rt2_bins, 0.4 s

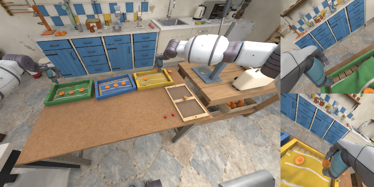R 851 -313 116, 1 0 -100, 100 -3 1, 31, tips 21 32 153, 30 84 154, 6 82 154. L 915 520 95, -1 -1 -100, -100 -2 1, 50, tips 21 -23 153, 30 -93 154, 6 -94 155. Base. Head -12 50. Camera 206 -16 602, 63 -13 -77, -21 -98 0

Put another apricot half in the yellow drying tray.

0 128 151 99 128 128 131 221 128 128 128 128 128 128 128 128 128 128 128 128 128 128 128 147 128 128 128 128 128 128 128 128 128 128 128 128 128 128
